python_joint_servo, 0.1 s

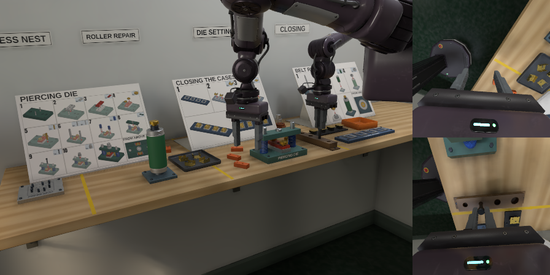R joints 111 64 -128 135 -70 -7 97, 320 -243 77, 0 0 -100, 86 -50 0, 15. L joints 114 48 -123 121 -70 7 64, 404 200 119, 0 0 -100, 100 -10 0, 59. Torso joints 780. Base. Camera -5 998 399, 55 -79 -28, -83 -55 -5
right.servo_j([1.932, 1.122, -2.234, 2.356, -1.221, -0.126, 1.689])
right.gripper.move(0.015)
left.servo_j([1.998, 0.838, -2.142, 2.112, -1.218, 0.115, 1.118])
left.gripper.move(0.059)
torso.move(0.780)
base.move(0.000, 0.000, 0.000)

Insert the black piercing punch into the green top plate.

right.servo_j([1.949, 1.130, -2.224, 2.366, -1.238, -0.110, 1.694])
right.gripper.move(0.000)
